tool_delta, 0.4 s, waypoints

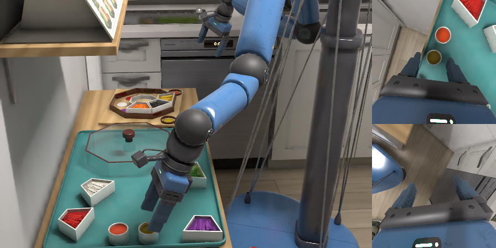R 97 563 1842, -32 93 16, -66 -34 66, 94. L -72 632 828, -40 91 -11, -26 0 96, 65. Base. Camera 1479, 0 44 90, 100 0 0

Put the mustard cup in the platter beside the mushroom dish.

R500500500 L492501534500500500500 B500500500
